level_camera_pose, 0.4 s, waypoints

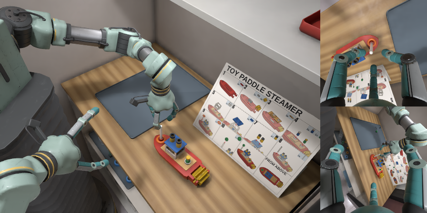R -200 554 395, 28 53 80, 95 -26 -16, 142, tips 0 -82 147, 71 41 147, -71 41 147. L -5 723 598, 0 100 1, -69 -1 72, 45, tips 0 30 147, 26 -15 147, -27 -15 147. Base. Camera 881, -1 74 67, 100 1 0
R450639349528553580595474484142t500500500i500500500m500500500 L499681399500600501431499572045t500500500i500500500m500500500 B500500500

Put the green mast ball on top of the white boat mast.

L498687435511598518408503540042t500499500i499500500m501500500
